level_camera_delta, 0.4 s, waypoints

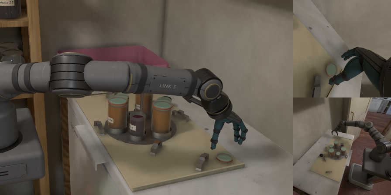R 242 498 895, 0 100 0, 87 0 49, 73, tips 13 -3 105, 18 82 105, 3 82 105. Base. Camera 562, 2 39 92, 100 -5 0

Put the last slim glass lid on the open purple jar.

R503509500500500500501t500502500i500499500m500499500 B500500500
